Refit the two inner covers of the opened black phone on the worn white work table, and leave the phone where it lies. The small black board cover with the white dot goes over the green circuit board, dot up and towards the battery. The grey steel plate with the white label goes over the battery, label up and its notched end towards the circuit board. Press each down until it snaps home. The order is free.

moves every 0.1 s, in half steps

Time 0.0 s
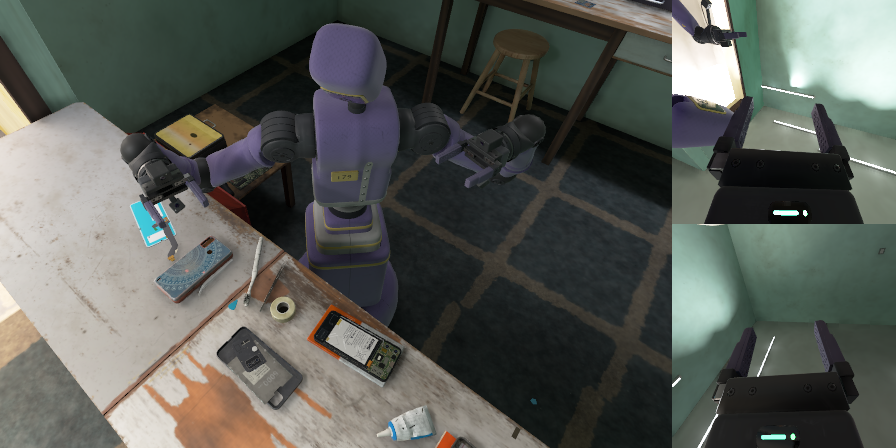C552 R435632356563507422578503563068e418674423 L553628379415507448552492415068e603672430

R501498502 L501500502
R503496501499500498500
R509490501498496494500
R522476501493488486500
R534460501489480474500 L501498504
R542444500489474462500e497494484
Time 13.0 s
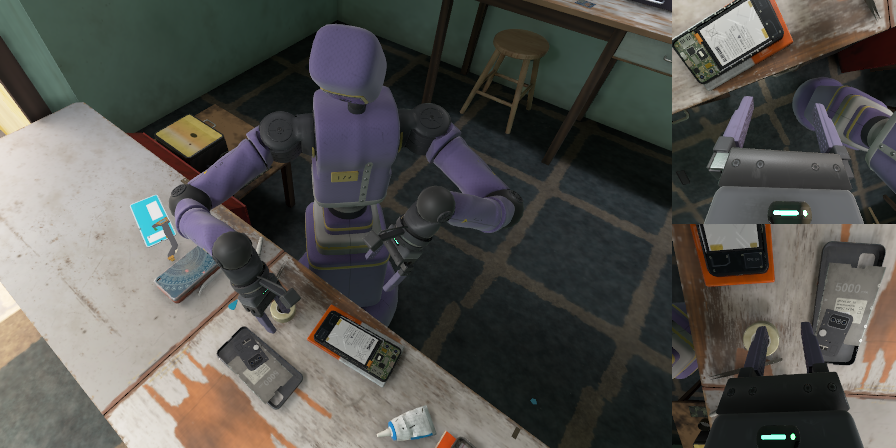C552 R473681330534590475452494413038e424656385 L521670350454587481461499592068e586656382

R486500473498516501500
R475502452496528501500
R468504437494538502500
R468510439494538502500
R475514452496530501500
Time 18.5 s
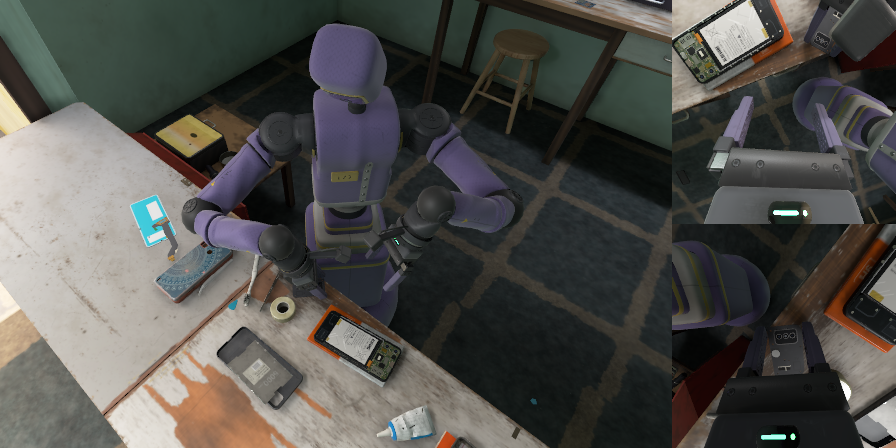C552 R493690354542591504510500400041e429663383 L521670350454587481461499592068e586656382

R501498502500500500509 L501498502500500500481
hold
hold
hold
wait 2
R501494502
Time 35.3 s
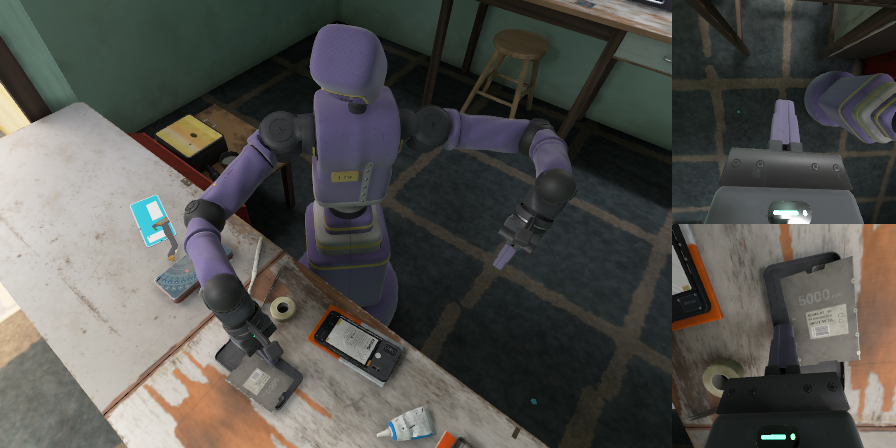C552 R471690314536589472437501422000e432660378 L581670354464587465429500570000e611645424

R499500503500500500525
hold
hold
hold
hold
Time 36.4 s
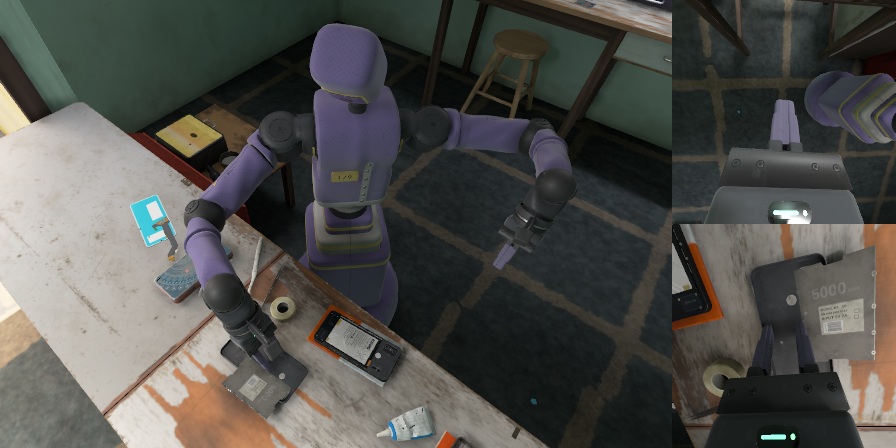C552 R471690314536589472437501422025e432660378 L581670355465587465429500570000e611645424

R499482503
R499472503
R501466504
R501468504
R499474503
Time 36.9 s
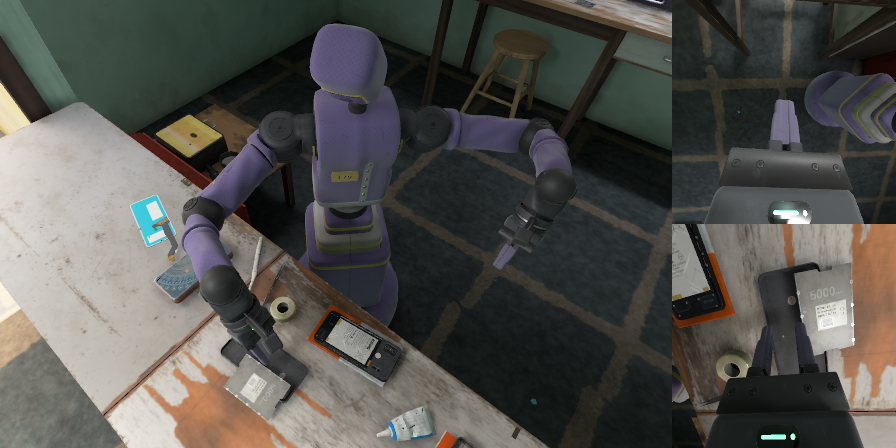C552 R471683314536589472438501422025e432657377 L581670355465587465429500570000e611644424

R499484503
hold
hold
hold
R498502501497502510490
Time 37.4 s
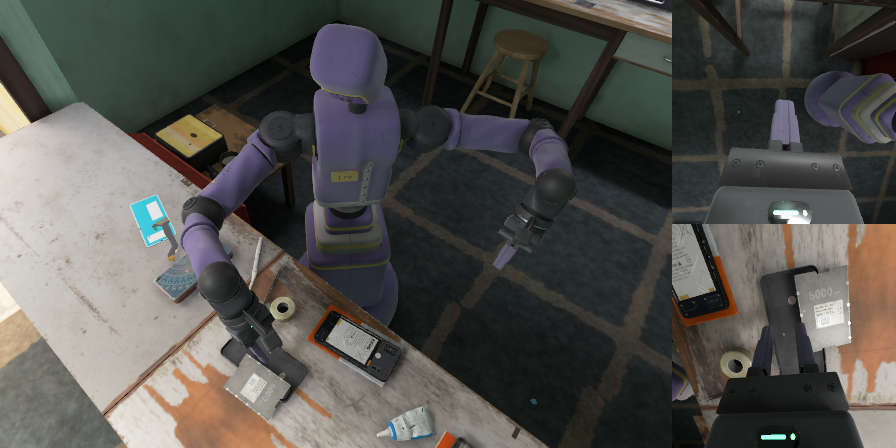C552 R471681314535589472438500422025e432657377 L581670355465587465429500570000e611644424

R500504500490504520500
R500504500482504534500
R499504498478506546500
R499504498473508552500
R499504498471508552500
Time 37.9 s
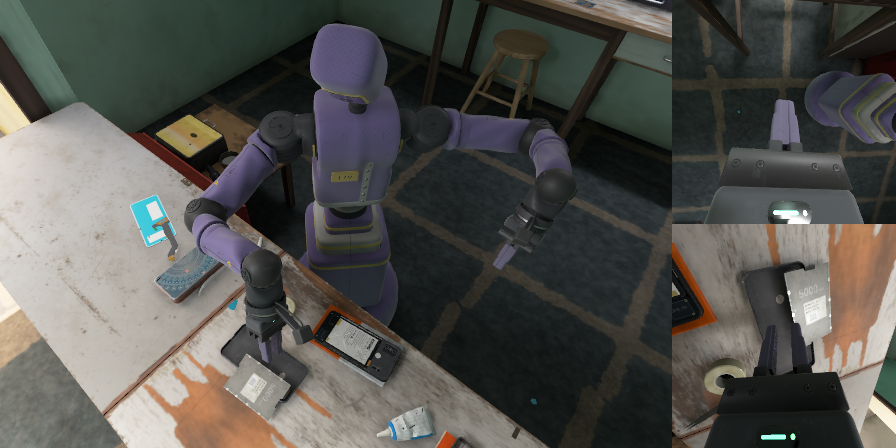C552 R471683313498588453441461429015e434656375 L581670355465587465429500570000e611644424

R499502498472506554500
R497500499474506553500
R500500500476506546500
R499500498478506539500
R494504496486504526500
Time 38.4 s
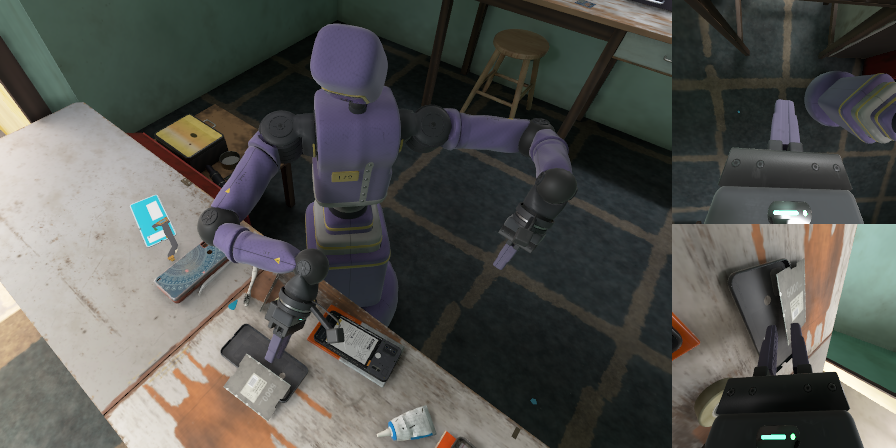C552 R471683312461566436463425445015e441658371 L582670355464587465429500570000e611644424

R490510491494502513500
R487514487
R487514486
R487512486
R489508487
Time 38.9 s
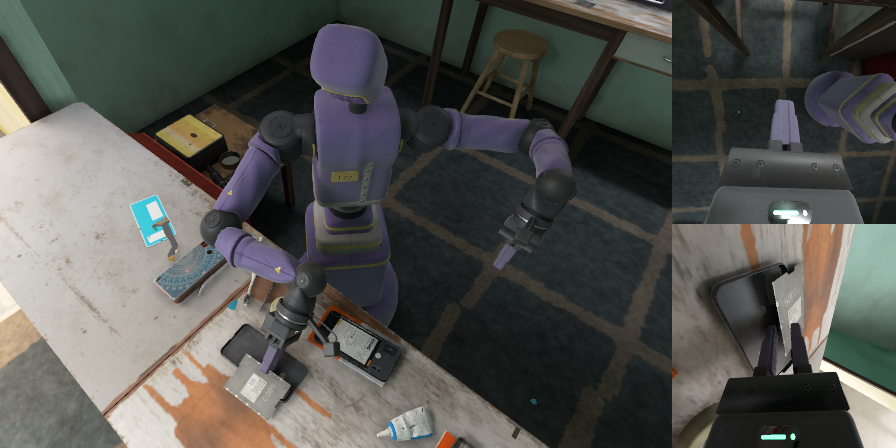C552 R468687308458564436465423446015e442659371 L581670355464587465429500570000e611644424

R491504493
R494502496
R496500499
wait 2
R498500501500500500485
hold
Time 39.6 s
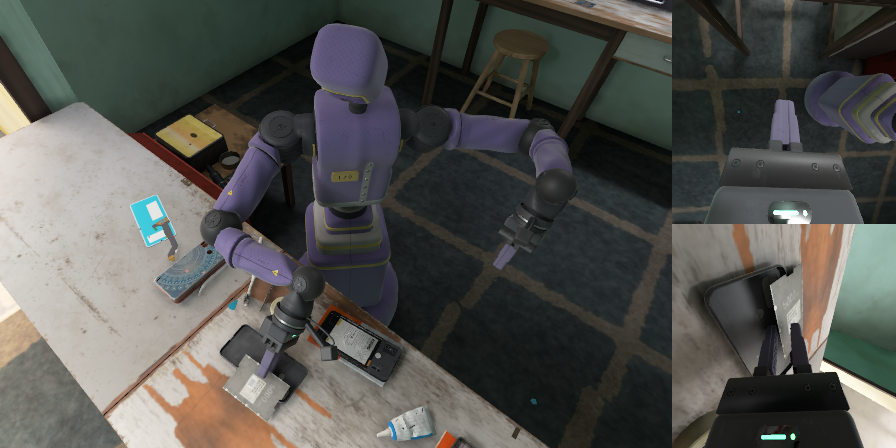C552 R468688307458564436465423446015e442659371 L582670355464587465429500570000e611645424

hold
hold
hold
hold
hold
hold
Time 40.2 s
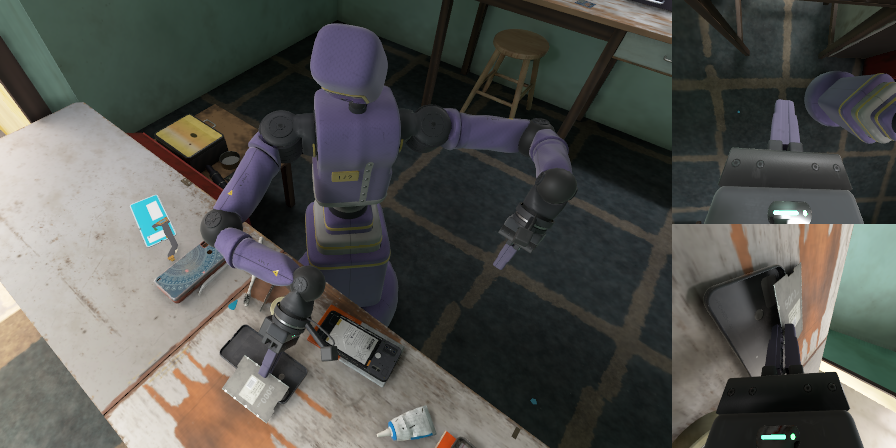C552 R467687306458564435465423447003e442659371 L582670355464587465429500570000e611645424

Re501492497
Re498474494
Re499458490
Re502452489
Re505450490
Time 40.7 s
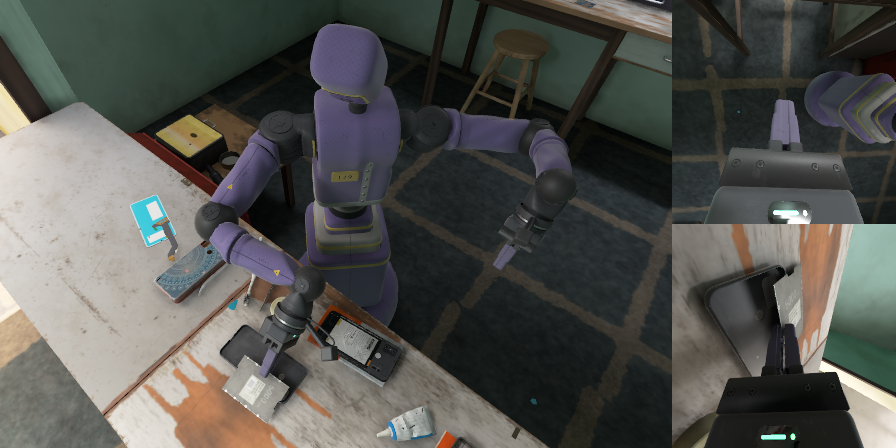C552 R468688307458563435465423447003e441651369 L581670355464587465429500570000e611645424

Re509450490
Re514450491
R499500503e518448492
Re523450492
Re523456494
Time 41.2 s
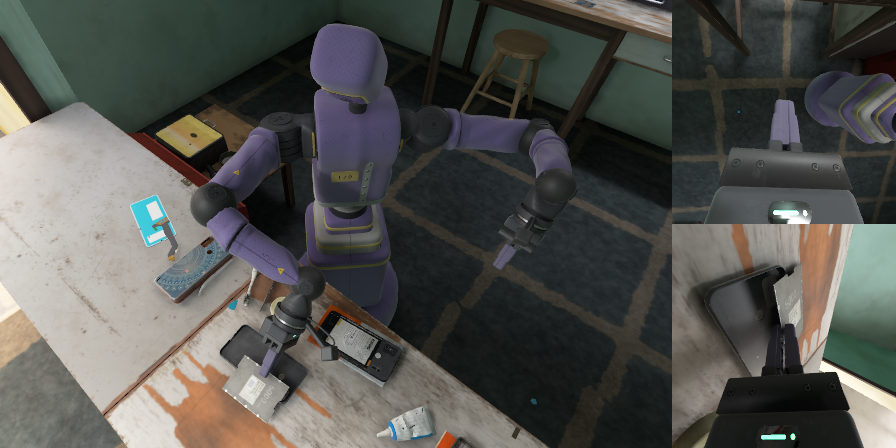C552 R468687307458563435465423447003e445637368 L582670355464587465429500570000e611645424

hold
R497498503
R496492501
R496482501e504490499
R496472501e503482503
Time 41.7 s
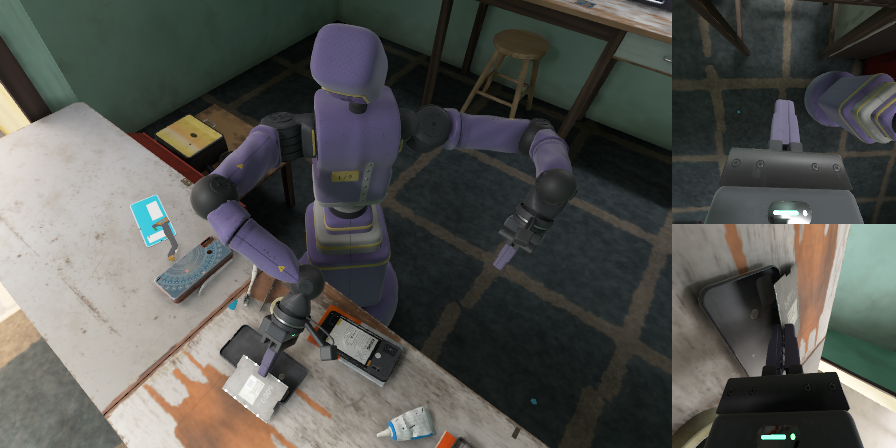C552 R467686306458564435465423447002e446632368 L581670354464587465429500570000e611644424

R499462504
R508456510
R519454519
R541460528
R564472537
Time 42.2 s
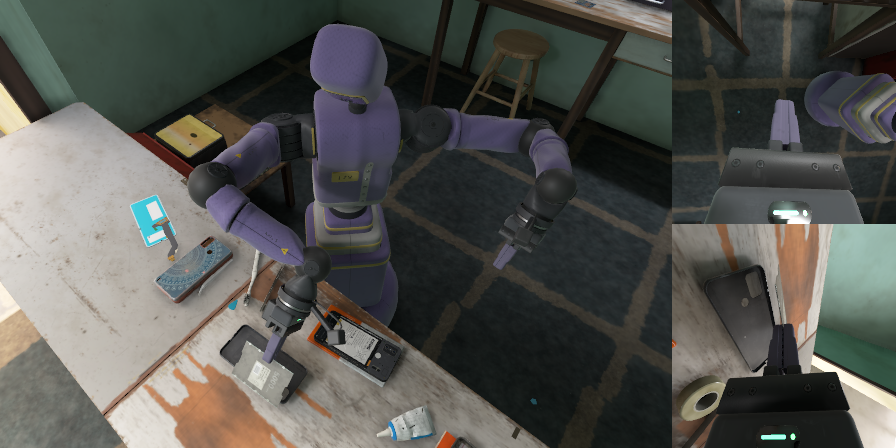C552 R472674310458564436465423446000e447626369 L581670355464587465429500570000e611644424

R582484541500498500500
R591492543e570490482
R598496544500498500500
R598496544500498500500
R586500540
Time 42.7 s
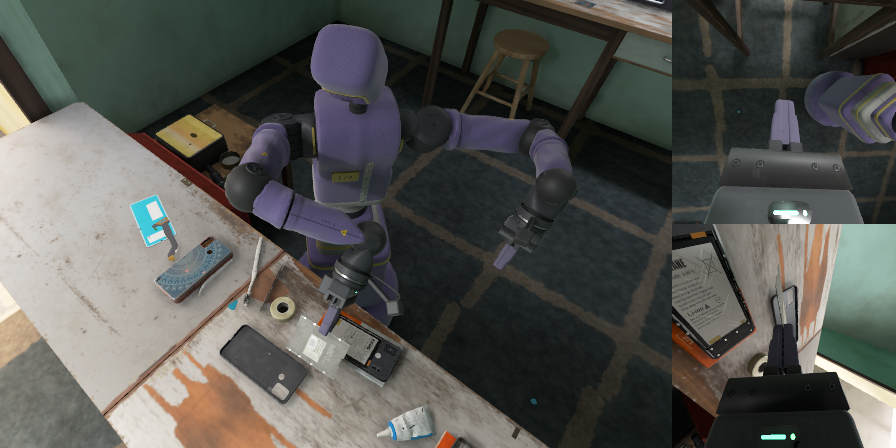C552 R497672321459564435466423446000e465623365 L582670355465587465429500570000e611645424

R571504535499498498500
R548506524
R524506513
R508504506
hold
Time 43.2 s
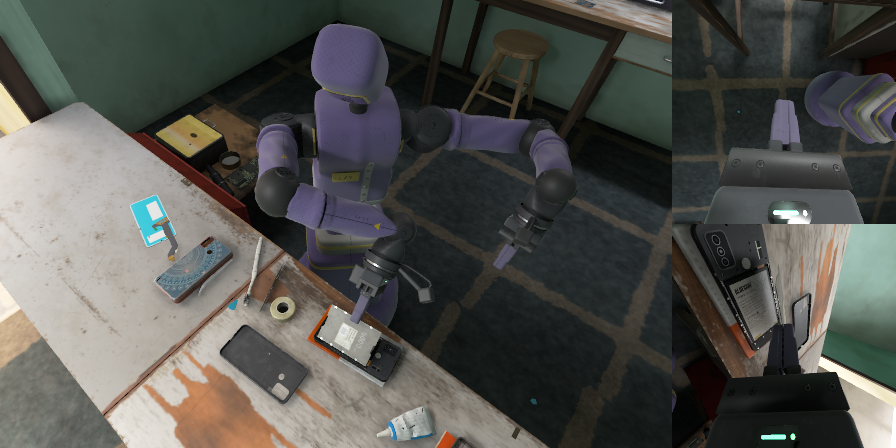C552 R509673326459564435466423446000e475625365 L582670355465587465429500570000e611645424

hold
hold
R497502503500498500500
R497508503
R497514503
R499514503
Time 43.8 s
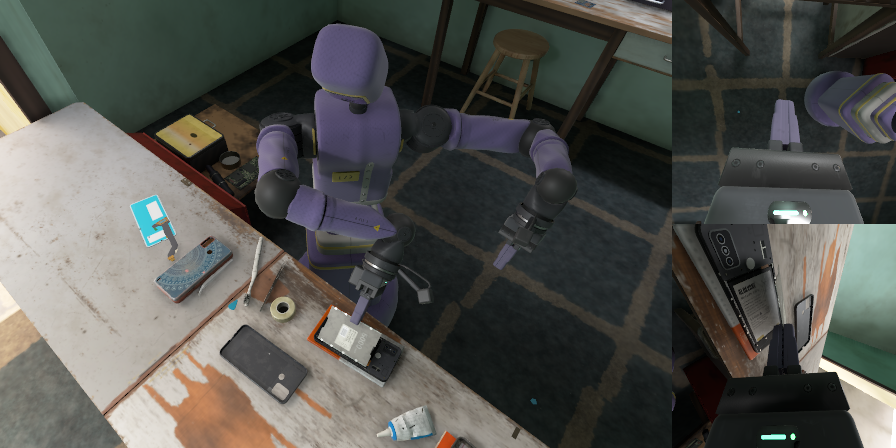C552 R509675326460564434467423445000e475626364 L582670355464587465429500570000e611645424

R499512503
hold
R497502503
hold
hold
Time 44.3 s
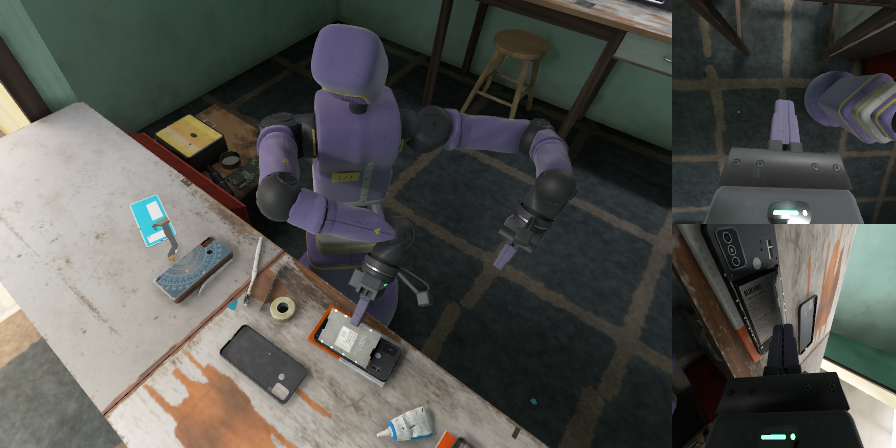C552 R509677327460564434467423445000e475627364 L582670355464587465429500570000e611645424

hold
R498502501500500500520
R498504501
R499508504
R501512508
R501514508
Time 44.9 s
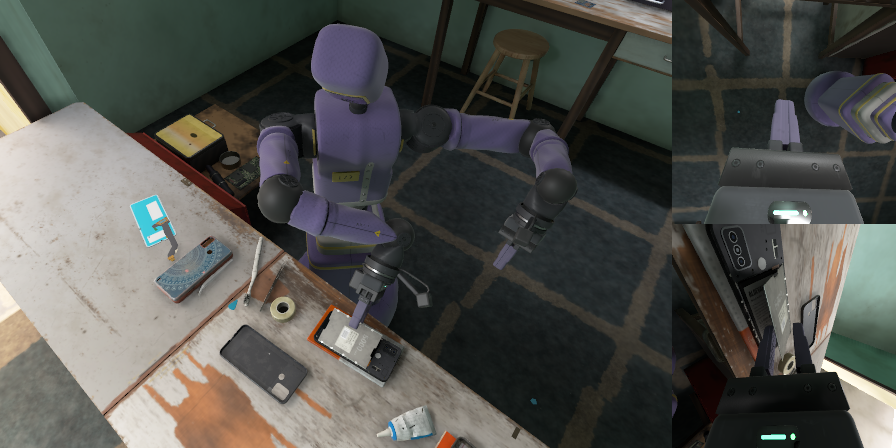C552 R510679327460564435467423445020e476629364 L582670355464587465429500570000e611645424

R501514508e513506500
R501512508
R503512508
R503510509
R503506509
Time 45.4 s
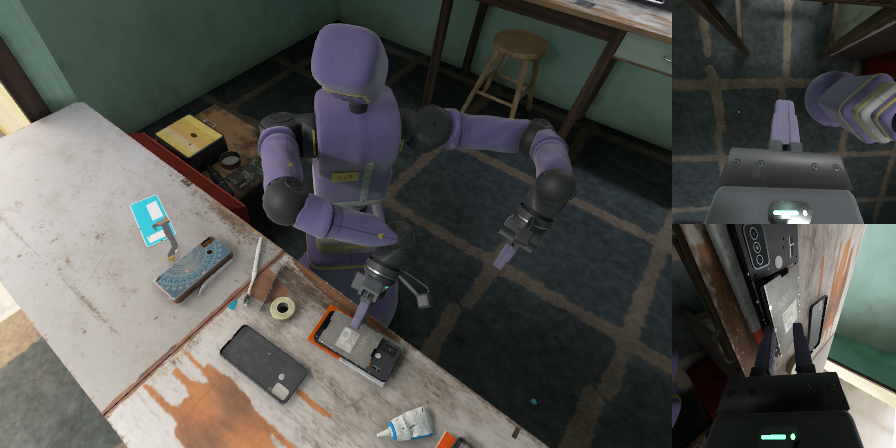C552 R511683329460564434467423445020e478630364 L582670355464587465429500570000e611644424

R505502513
R505496515
R505492513
R504490511
R501494508
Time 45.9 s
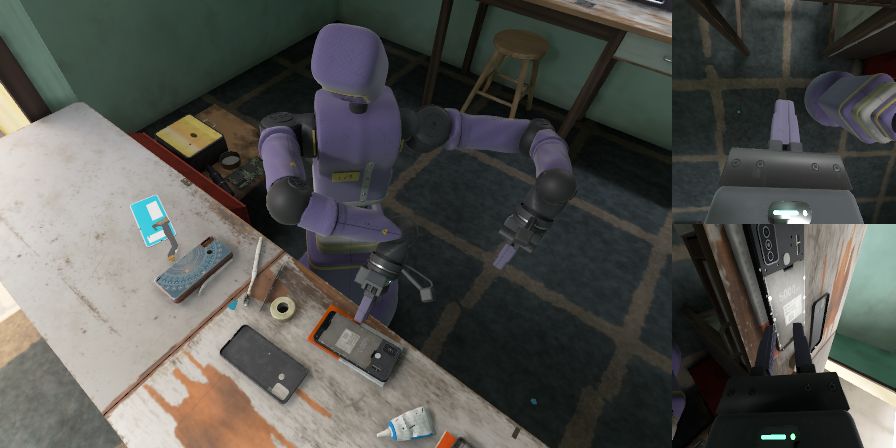C552 R512683331460564434467423445020e480630364 L582670355464587465429500570000e611644424

hold
hold
R497492503501500497480
R496484501502498495500
R492482496508496487500 L496498501
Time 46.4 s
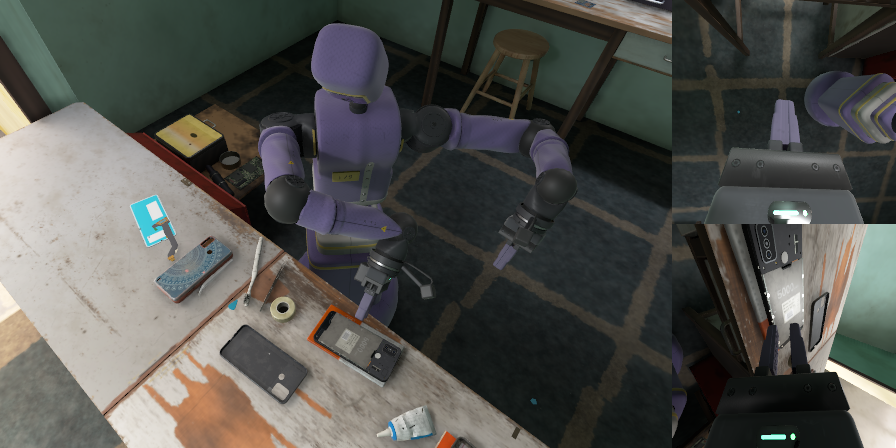C552 R512681332461565435466424444013e478629364 L582670355464587465429500570000e611644424

R487486494514494474500 L489500498
R482494491522490461500 L471502489500502500500
R479504488530488452500 L452504478500504500500
R478508486530486447500 L429506467499506498500
R479506488530486447500 L412508460501508497500
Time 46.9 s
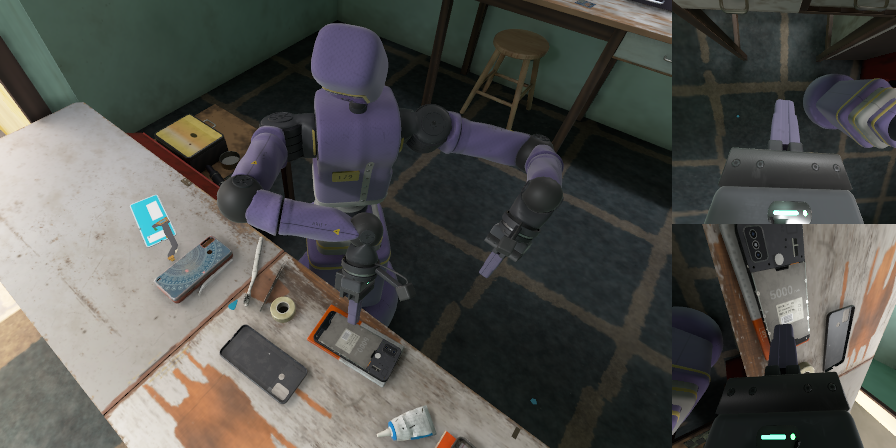C552 R509680329491585448451451428000e455630365 L574671351464587466431500572000e609650414

R480504490530486447500 L405508457502508499500
R480506490529488450500e438532522 L402510456500508500500
R485508493524490460500 L401510454499508498500
R490512495517492471500 L401510454499508498500
R493512498509496482500 L404510455500508500500
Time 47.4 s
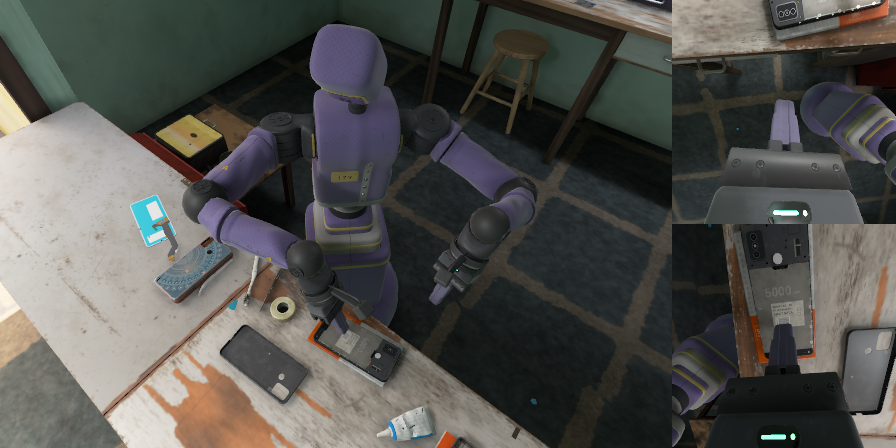C552 R504683326537589474448497415000e440638370 L545675336463588470437500578000e594657390

R496510501 L404510455500508500500
L404510455500510500500
L407510456500510500500
L414512460498508501500
L424516465498506501500
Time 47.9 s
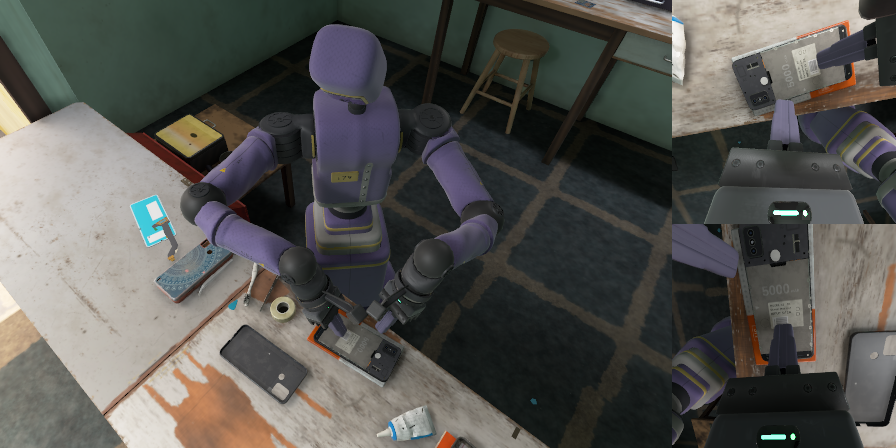C552 R503684325540588475448500414000e439640370 L521678324461588474444499583000e572657375

R501500504 L449522475
L473526488498502501500
L492522496
L500516500
hold
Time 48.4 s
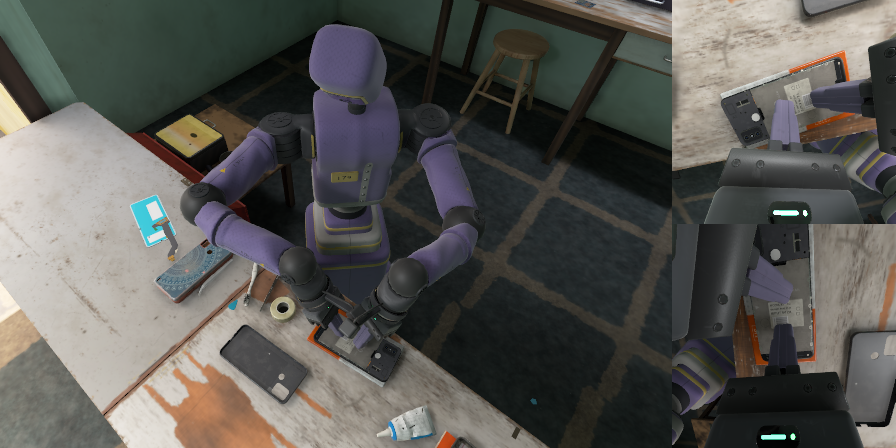C552 R503684325540588475448500414000e439640370 L511684319461588475446500584000e565658373

hold
L503498503
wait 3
R503498503 L503498503
L505498502
R503498503
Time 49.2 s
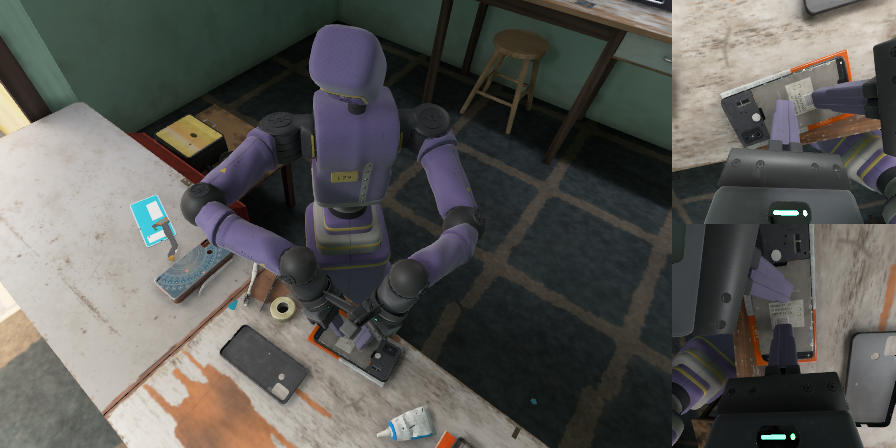C552 R504684325540588475448500414000e439640370 L511684319460588474446500584000e565658373

hold
L501498504
hold
R501502502 L501502504
R501508502 L501508504
R501510502 L499512503
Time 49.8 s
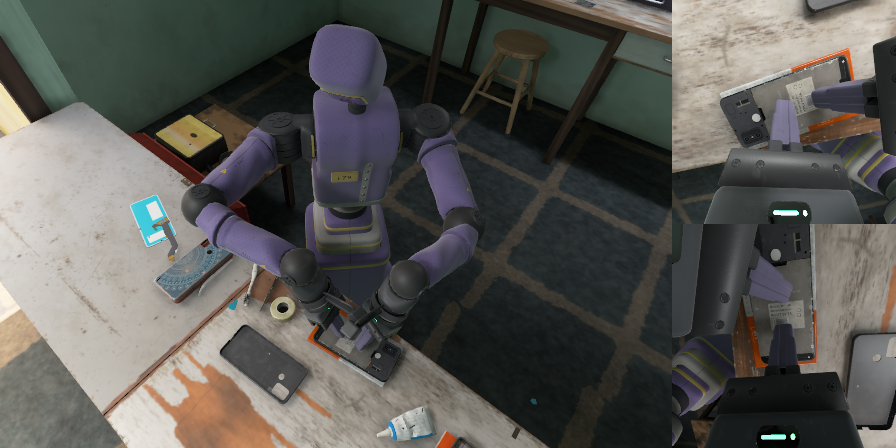C552 R504686325540588475448500414000e439640370 L511685319460588474446500584000e565659373

R503510501 L499512503
R503510503 L499512503
R503514503 L499514503
R503516501 L499516503
hold
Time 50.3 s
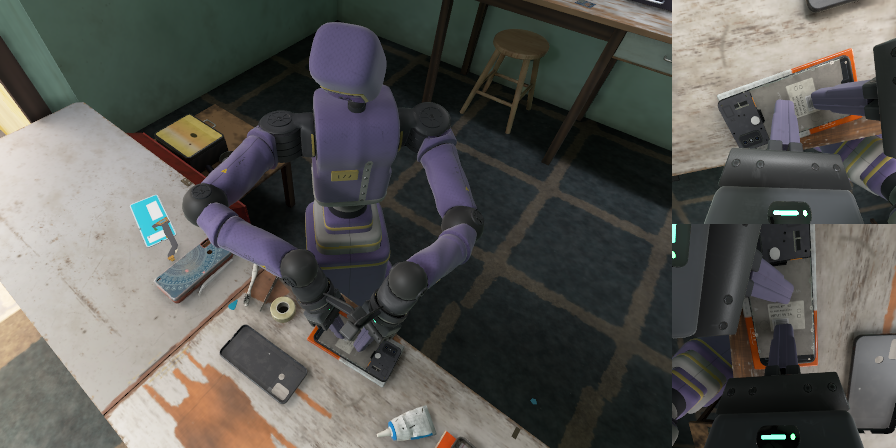C552 R504686325540588474448499414000e439641370 L511686319460588473446501584000e565660373

R504516501
hold
hold
R503506501 L501506502
R503496501 L501496504
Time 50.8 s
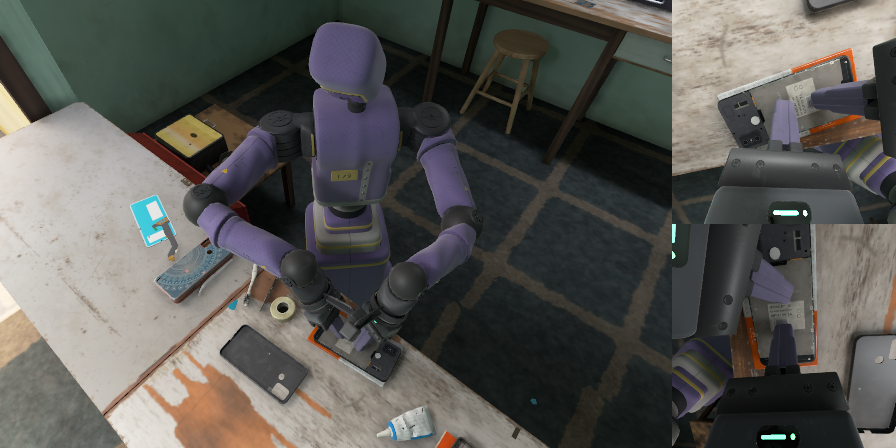C552 R504686325540588475448499414000e440641370 L511686319460588474446500584000e564660373

R501488502500500500500 L501486504500500500500
R501480504497500499500 L502478506
R501482508 L503482509498500501500
hold
L501498504
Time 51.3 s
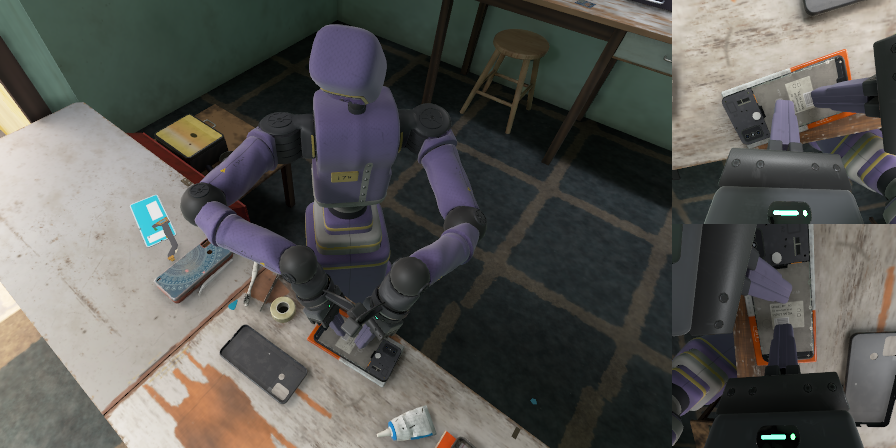C552 R504684325541588474448499414000e439640370 L512684319460588474446501584000e566659373

R501498502
hold
hold
R498488505500500500540 L504490505500500500540e501490497
R491474510500500500540 L509480507500500500540
R481456517500500500540 L517466511498500501540
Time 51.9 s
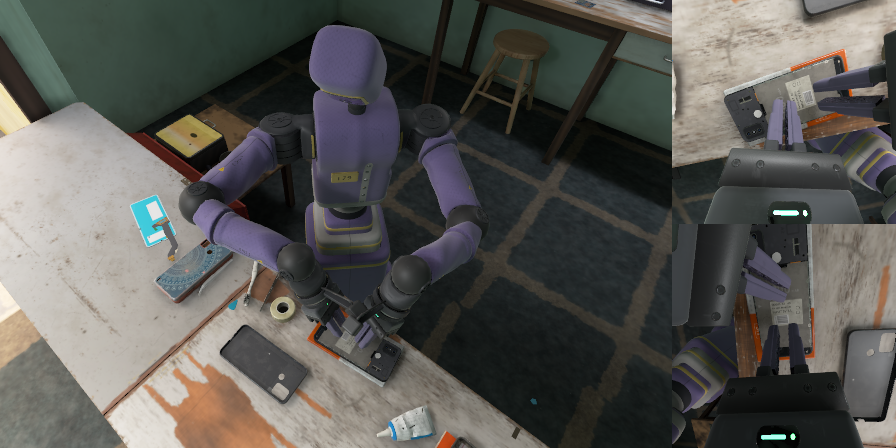C552 R503681326541588475448499414018e438639371 L512682320460588474446501584010e567657373

R470444523500500500532 L525456517500500500540
R456444532 L539454522500500500500
R445448538e459482535 L555458525
R454462533 L570466526
R468478524 L579474528
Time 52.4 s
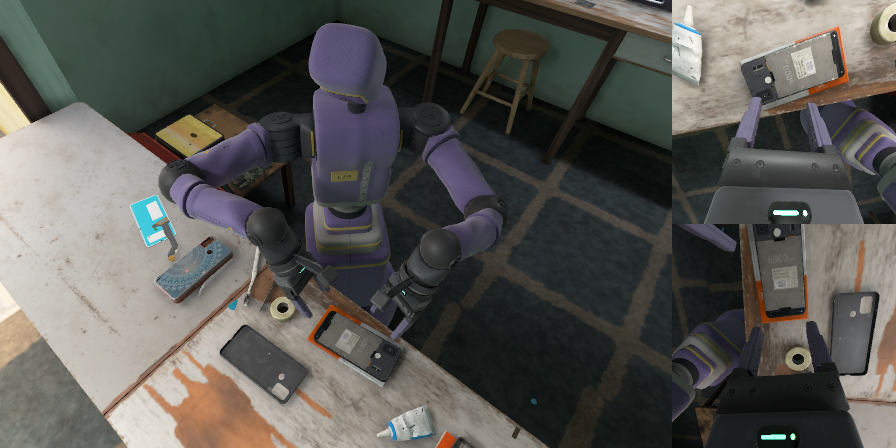C552 R492668333541588474448499415050e428634380 L522671324460588473446501584050e577653376

R484490514501500502500 L579480528
L572484526
L553488520
L534492514
L516496509
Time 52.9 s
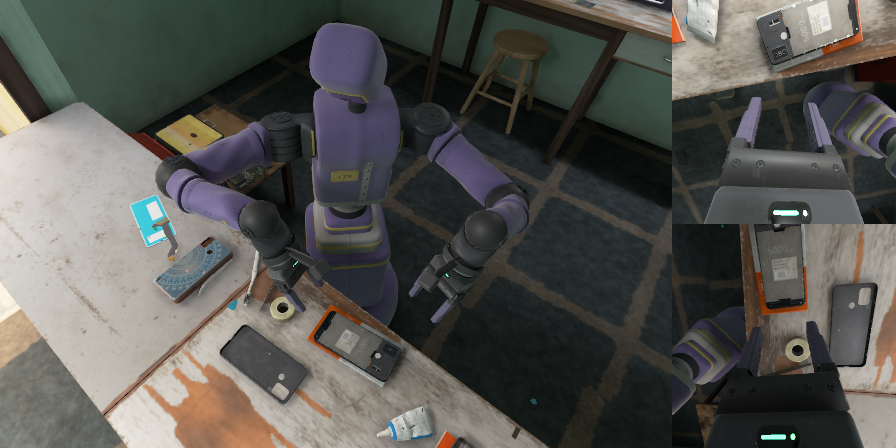C552 R489666335540588475448499414050e426634382 L541666330460588473446501584050e588653383

L506498504
hold
hold
hold
hold
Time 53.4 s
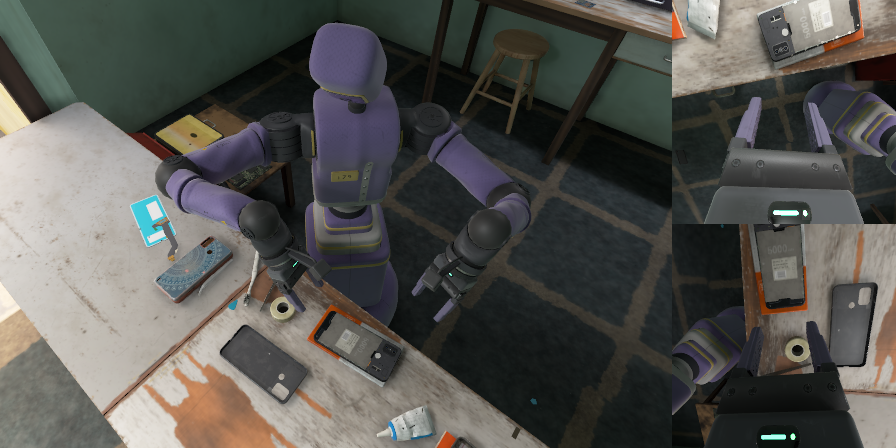C552 R489666335540588475448499414050e426634382 L541666331460588473446501584050e588653384

L499500503
hold
hold
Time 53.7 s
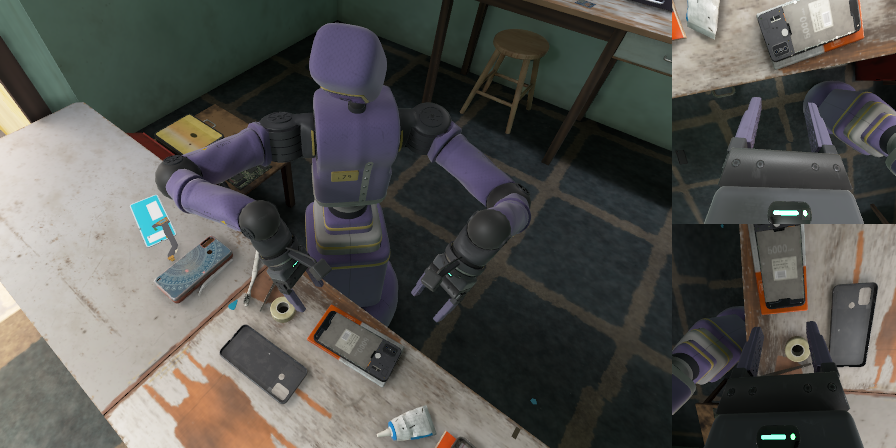C552 R489666335540588475448499414050e426634382 L541666331460588473446501584050e588653383

hold
hold
hold
hold
hold
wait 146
done
